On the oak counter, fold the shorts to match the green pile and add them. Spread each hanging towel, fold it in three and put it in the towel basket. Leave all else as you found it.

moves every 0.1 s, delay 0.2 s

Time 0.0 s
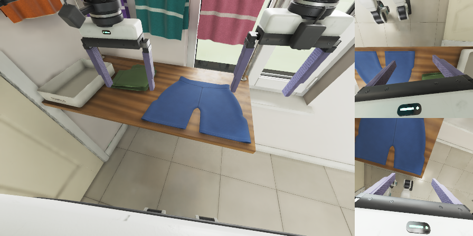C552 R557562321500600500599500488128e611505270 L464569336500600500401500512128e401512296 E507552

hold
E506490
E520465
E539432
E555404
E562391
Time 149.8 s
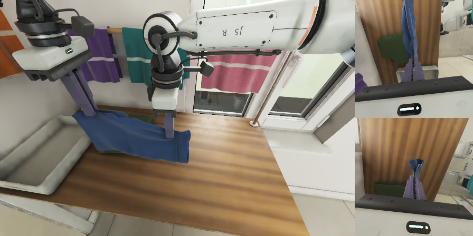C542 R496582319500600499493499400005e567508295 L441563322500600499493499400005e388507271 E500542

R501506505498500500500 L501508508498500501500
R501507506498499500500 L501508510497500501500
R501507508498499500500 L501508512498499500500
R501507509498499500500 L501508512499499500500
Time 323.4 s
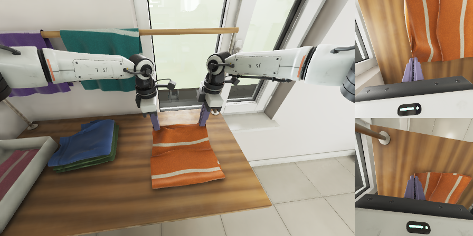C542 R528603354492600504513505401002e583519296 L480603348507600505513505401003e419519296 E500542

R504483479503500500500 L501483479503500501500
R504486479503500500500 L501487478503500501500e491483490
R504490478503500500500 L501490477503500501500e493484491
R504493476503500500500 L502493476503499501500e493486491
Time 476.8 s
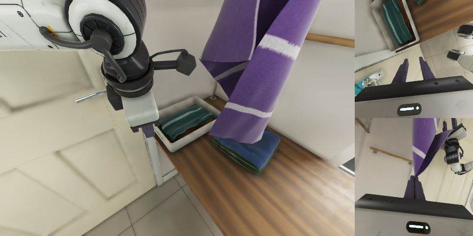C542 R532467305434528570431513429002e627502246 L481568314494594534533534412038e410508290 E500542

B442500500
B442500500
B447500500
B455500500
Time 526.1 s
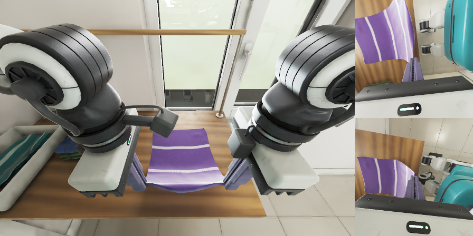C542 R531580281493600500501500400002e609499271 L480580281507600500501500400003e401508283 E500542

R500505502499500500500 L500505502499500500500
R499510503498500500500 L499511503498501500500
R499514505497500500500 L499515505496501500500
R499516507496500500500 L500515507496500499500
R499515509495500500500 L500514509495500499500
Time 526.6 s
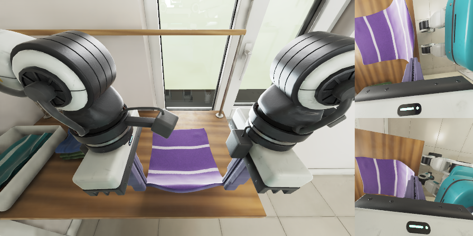C542 R531583282493600498501498400002e608501274 L480583281506600498500498400003e401511284 E500542

R499512511494500500500 L499512511494500500500
R500510514493500500500 L499510515493500500500
R500509517493500500500e495508510 L500509517493500500500
R500510519493500500500e492508511 L500510518493500500500
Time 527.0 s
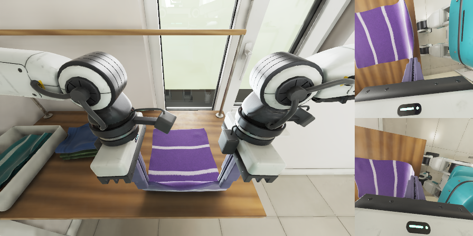C542 R530589286493599489502489401002e606506279 L480589286507599489500489401003e401517286 E500542

R500510520492499500500 L500510519492500500500
R500511520492499500500 L500511520492500500500
R500513521492500500500 L500513520492500500500
R500514521492500500500 L500513520492501500500
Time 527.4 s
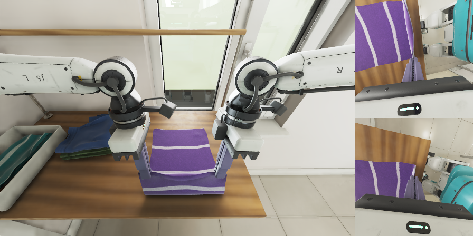C542 R530595296493597475502475403002e602511284 L480594295507596475500475403003e404523290 E500542

R500514522492500500500 L500513521492501500500e514510509
R500513520492500500500 L500514519493500500500
R500513518493500500500 L500514517493500500500
R500514516494500500500 L500514515494500500500
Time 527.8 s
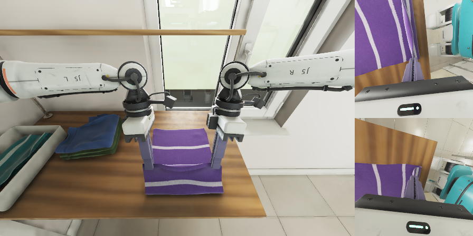C542 R530600305493593464502464407002e595519291 L480600303507593464499464407003e410528294 E500542

R500515514495500500500 L500514514495500500500
R500515512495499499500 L500515512495500500500
R500515511495499499500 L500515511495500500500
R500514510495500500500 L499514510495500500500
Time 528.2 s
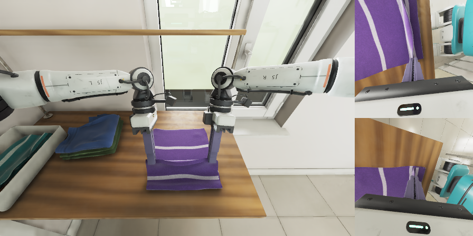C542 R530606311493589454503454411002e588526296 L480606310507589455499455411003e416534297 E500542

R500512509496500500500 L500512509496500500500
R500509507497500500500 L500509507497500500500
R500506505498500500510 L500506506498500500510
R500503504500500500506 L500503504500501500506
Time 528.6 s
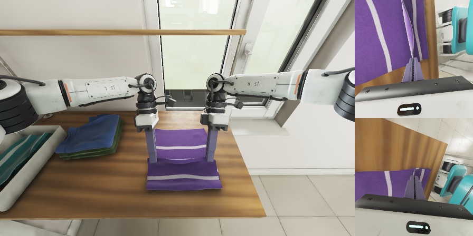C542 R530612316494585448503448415002e583532299 L480612314508585448499448415003e421539299 E500542

R500501503501500500514 L500501503501500500513
R500500502501500500500 L500500502
R499500503502500500514 L500500503502500500508
R500499504 L500500504
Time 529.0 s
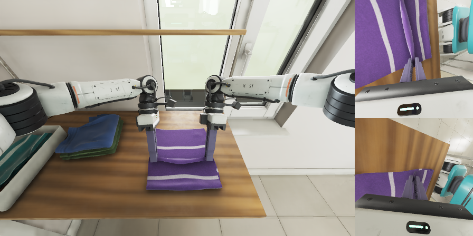C542 R530613317494585447503447415007e582533299 L480613316508585448499447415013e423540299 E500542

R500499506502500500519 L500499506502500501513
R500500508503500500500 L500499508502500501500
R500499509503500500517 L500499509503500500500
R500498511504500500500 L500499510504500500500
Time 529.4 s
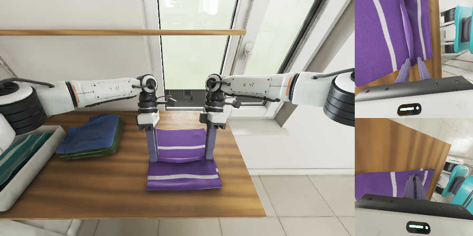C542 R530613320494587450503451413026e581533299 L480613319507587450499450413026e424539300 E500542

R500498513505500500500 L500498512505500500503
R500498514506501500500e498492500 L500497514506500500500
R500497514506501500503 L500497515507500500500
R500497511505500500500 L500498512506500500500
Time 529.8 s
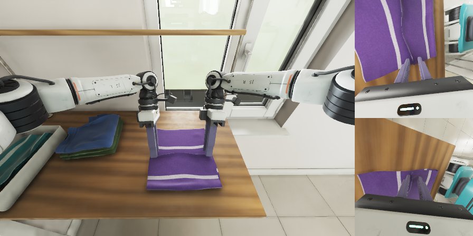C542 R530612325494589456503456410027e580531299 L480612323507589456499456410029e424538300 E500542

R500498508504500500500 L500499508504499500500
R500500504 L500499504
R500500501501500500500
hold
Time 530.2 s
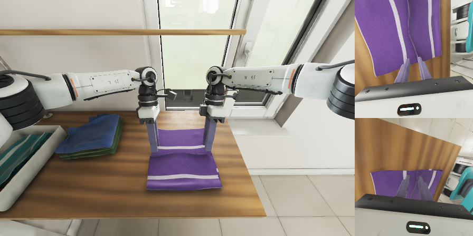C542 R530611329493592462502462407030e580529299 L480611328507592463500462407029e424536299 E500542

R500500500
R500500502500500500503 L500500501501500500503
R499499508503500500500 L499499508503500500500
R498497516507500499504 L498497517506500500506
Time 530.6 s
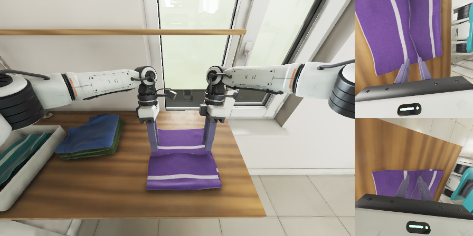C542 R530611329493593463502463407030e580529299 L480611328507593463500463407029e423536299 E500542

R497495526510500499500 L498495527510500501500
R497494534513500499504 L497494534513500501500
R497494535514501499500 L497494534514500501500
R497496530512501499500 L498496531513500501500
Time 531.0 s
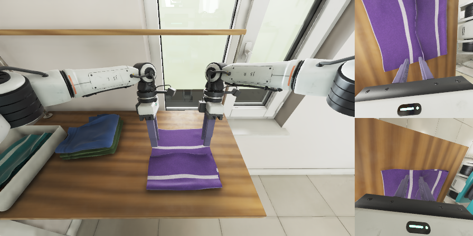C542 R529610338494596474502474404036e578527299 L479609337506596474500474403035e425534300 E500542

R498499525510500500500 L499500526510500501500e504493500
R499503520508500500500 L500503521508500501500
R500506517507500499500 L501505517506500500500
R500507515506500500500 L501507514506499500500
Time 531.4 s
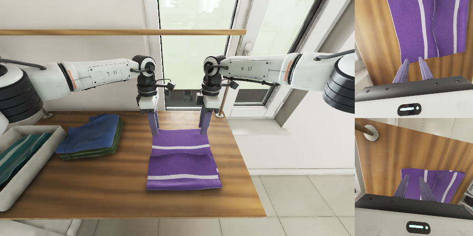C542 R528609351495599491501491400036e576526299 L478609350505599491500491400035e426531300 E500542

R500506511504500500500 L501506511505499500500
R500505507503500500500 L500504507503500501500
L500503504
hold
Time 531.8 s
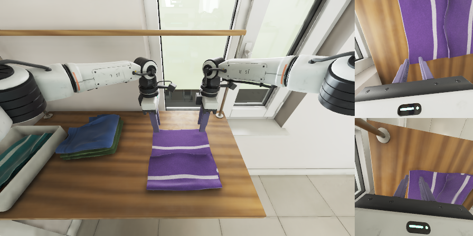C542 R528612357496600498501498400036e575527300 L478611356504600499501499400035e427532300 E500542

hold
hold
R500503500 L500503500
R500507500 L500507500
R500511500 L500511501
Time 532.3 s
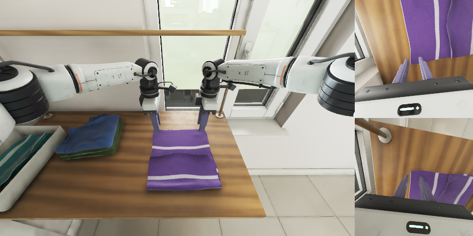C542 R528612357495600499501499400036e575527300 L478612356504600499501499400035e428533300 E500542

R500513500 L501512502
R500511499 L501511502
R500508499 L500508501
R501504500 L500504500
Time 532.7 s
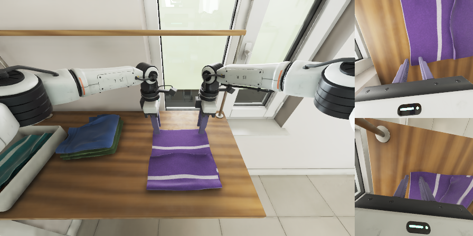C542 R528617357495600499501499400036e575530300 L479617357504600499501499400035e429536300 E500542

L500502500
hold
R500503500500500500496 L500502500500500500497
hold
hold
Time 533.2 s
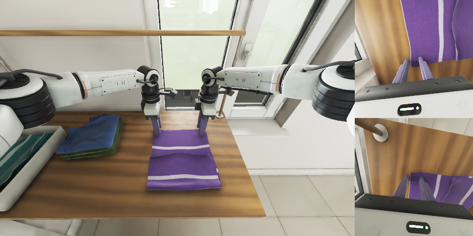C542 R528618357495600499501499400036e575530300 L479618357504600499501499400034e429536301 E500542

hold
R501503500500500500495 L500502501500500499497
L500502500500500499496
R501503500500500500496 L499502499500500500495
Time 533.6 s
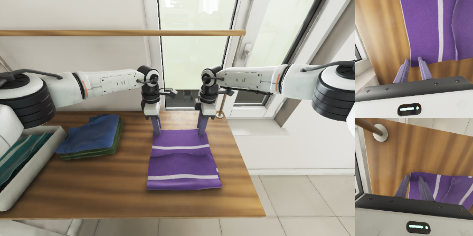C542 R528618357495600499501499400028e575530300 L479618357504600499501499400029e429536301 E500542

R501503499
R500503499500500500497 L500502499500500500497
R500503498
R500503498500500500496 L500502499500500500496
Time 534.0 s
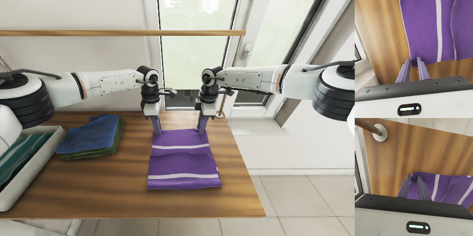C542 R528618357495600499501499400021e575530300 L479618356504600499501499400021e428536301 E500542

L500502498
R501503499500500500496 L500502499500500500497
R501503498 L500502498
R501503498500500500493 L500502498500500500493
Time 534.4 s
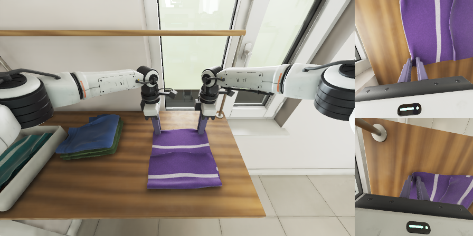C542 R528618356495600499501499400013e576530300 L479618356504600499501499400014e428536301 E500542

R501503498500500500494 L500502498500500500493
R500503498500500500495 L499502499500500500495
R500503497 L499502499
R500503497 L499502498
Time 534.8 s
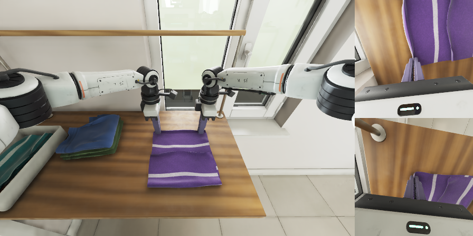C542 R528618355495600499501499400004e577529300 L479618355504600499501499400003e427536300 E500542

L500502498
hold
L500502499
hold
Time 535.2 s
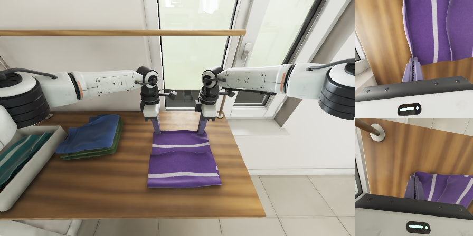C542 R528618355495600500501500400003e577529300 L479618355504600499501499400003e427535300 E500542

hold
R501499497 L501498498
R502494495500500500500 L502493495501500499500
R504487494502500501500 L503486493
R504481492502500502500e515482493 L504481491502500499500
R504479490502500502500 L504479490502500498500
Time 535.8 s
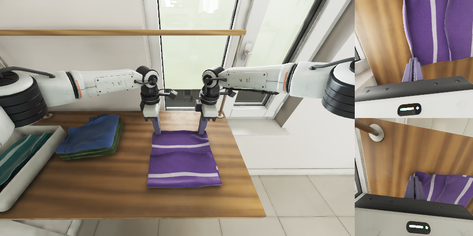C542 R528616353495600500501500400002e580526298 L479616353505600500501500400003e424533299 E500542

R503479489502500501500 L503479488502500498500
R501480488502500500500 L502480487502500499500
R501480486502500500500 L501480486502500500500
R500480484502500500500 L500480484502500500500
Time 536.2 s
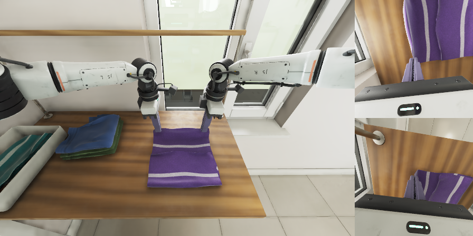C542 R530607349493600504501504400002e587518295 L481606348507600504501504400003e418527297 E500542

R500480483502500500500 L500481483502500500500
R500483481503500500500 L500484481503500500500
R500487480503500500500 L500487480503500500500
R500491478503500500500 L500490478503499500500
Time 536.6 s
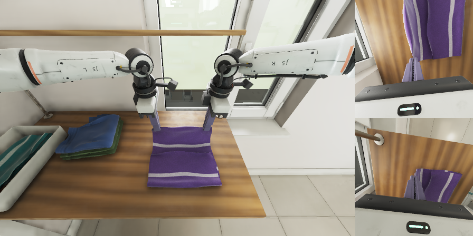C542 R530597340493599509501509400002e593512290 L481597340507599509501509400003e413521294 E500542

R500494476503500500500 L500494476503499500500e490489492
R500495474504500500500 L500496474504500500500e490488491
R500496473504500500500e510487487 L500496473504500500500
R500497474504501500500 L500497474504500500500
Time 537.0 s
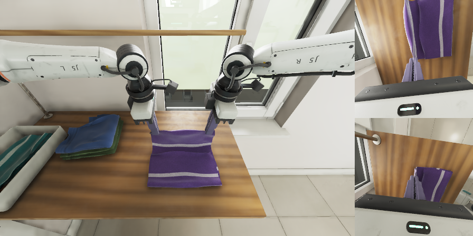C542 R530594331493599514501514401002e598507284 L481594331507599515502514401003e407516290 E500542

R501499476504501500500 L500499476504500501500
R500502480504500500500 L500502480504500501500
R500506483504500500500 L500506483504500500500
R500511486503500500500 L500510485503500500500
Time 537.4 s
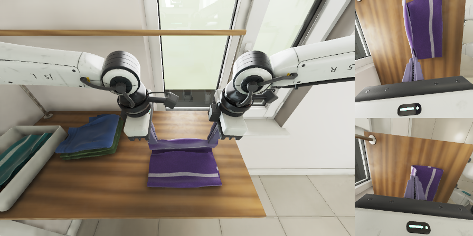C542 R530593320493597521500522402002e602503280 L481593320506597522502522402003e405513288 E500542

R500514487503500500500 L500514485503500500500
R500516487503500500500 L500516486503500500500
R500516486503500500500 L500516486503500500500
R500517485503500500500e496501503 L500517485503500500500
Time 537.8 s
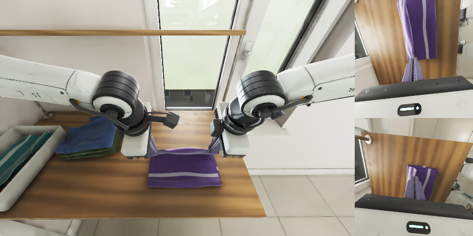C542 R530599313493596527500527404002e602503280 L481599312506596528502528404003e404514288 E500542

R500518485502500500500e494502505 L501518484
R500519485502500500500 L500519485502500500500
R501519485502500500500 L500519486
R500515487 L500515487501500500500
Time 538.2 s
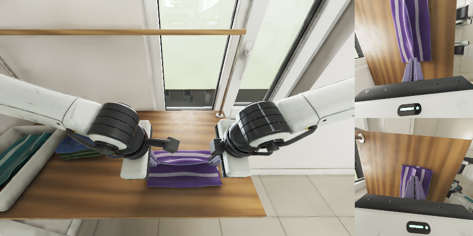C542 R530606307493595531500531405002e600504282 L481605306506595531502531405003e406518290 E500542

R500510490501500500510 L500510490501500500510e505503504
R500505494500500500506 L500505494501500500506e504499502
R500502497500500500513 L500501497500500500513
R500500498 L500500498
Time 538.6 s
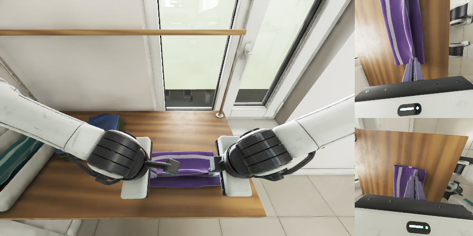C542 R530612302493594533500533405004e598508285 L481612301507594533502533406003e408520292 E500542

R500499497500500500509 L500500498500500500519
R500499496499500500500 L500500496499500500500
R500499495498500500506 L500499494498500500507
R500499494496500500500 L500499493497500500500
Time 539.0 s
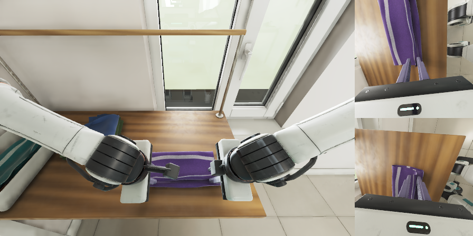C542 R530612301493594532500532405021e598507285 L481611300506594533502533405022e408520292 E500542

R500499493496500500504 L500498493496500500503
R500498493495500500500 L500498493495500500500
R500497492494499500504 L500498493494500500504
R500497492494499499500 L500497493493500500500
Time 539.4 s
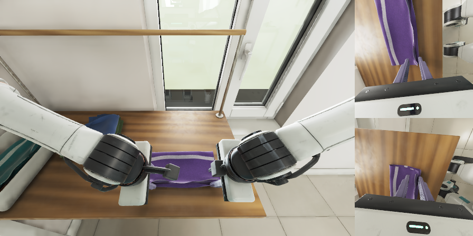C542 R530611297493596526500526403031e599507284 L481611296507596527502526404032e408519291 E500542

R500497492494500499504e499494498 L500496492493500501504
R501496494494500499500 L500496493494500501500
R501496496494500500504 L500496496495500500504
R500496499494500500500 L500495500495500500500
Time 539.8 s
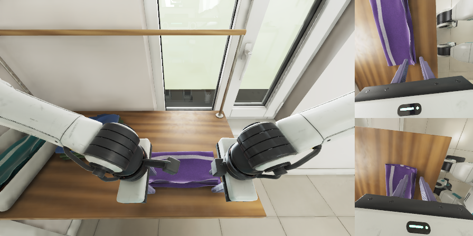C542 R531610294494598518501518402039e599505283 L481609293506598518502518402040e407519291 E500542

R500495503495500499503 L500495503495501501503
R501494506496500499500 L501495505495500501500
R502495508496500500503 L501495507496500500504
R501496507497500500500 L501496506497500500500
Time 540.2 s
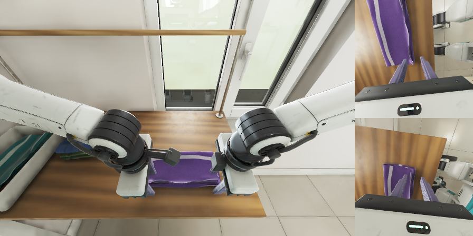C542 R531607295495599510501510401046e601505282 L481607294505599510501510401046e406518290 E500542

R501497505498500500500 L501497505498500500500
hold
R500500501
hold
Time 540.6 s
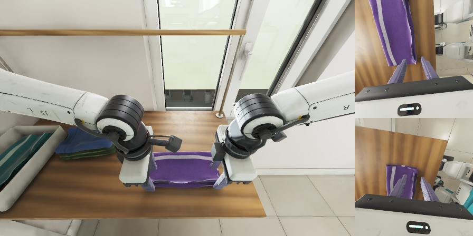C542 R531606297494600506501506400049e602506282 L482605296505600506501506400050e406519290 E500542

hold
R500506501 L500506502
R500512502 L500512504500500500497
R500516503 L500517505
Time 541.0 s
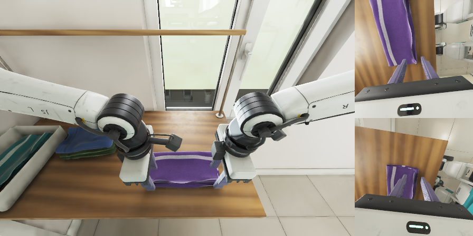C542 R531608298494600506501506400049e601506282 L482607297505600506501506400050e406519290 E500542

R500518503e495506507 L500518504e502507503
R500516502e495505505 L500515502e502505503
R500512500 L500511501e501505502
R500509500 L500509500e501505502
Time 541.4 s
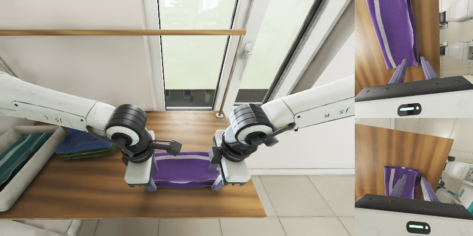C542 R531614299494600506501506400049e599509285 L482614298505600506501506400047e407522292 E500542

R500508500 L500509500e499503501
R500506500 L500507500
R500504500 L500503500
L500502500
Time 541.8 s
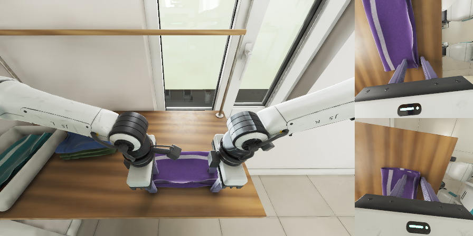C542 R531617299494600506501506400050e598511286 L482617298505600506501506400047e408524292 E500542

hold
R500503500500500500493 L500502500500500500496
hold
hold
hold
